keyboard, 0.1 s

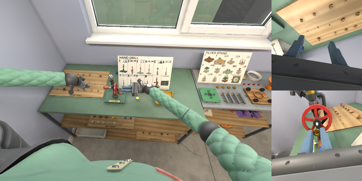R -99 757 599, -100 7 5, 5 0 100, 18. L -407 725 630, 4 83 56, -79 -32 53, 60. Base. Camera 894, 0 79 61, 100 0 0

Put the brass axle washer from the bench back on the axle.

R> x5 L> a1
